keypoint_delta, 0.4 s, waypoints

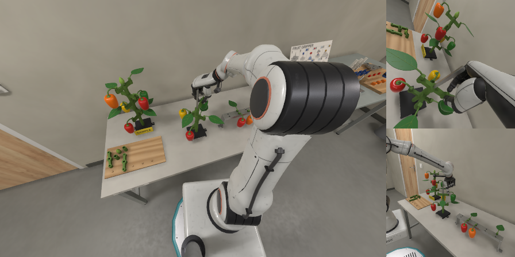R 48 524 609, 4 99 11, -88 -2 48, 3, tips 23 49 176, 23 83 177, 9 64 89, -14 61 79, -31 59 72. Base. Camera 801, 0 80 60, 100 0 0

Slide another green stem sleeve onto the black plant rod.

R504465507522501488477500514t499481501i498519501m499498511r500498511l501497509
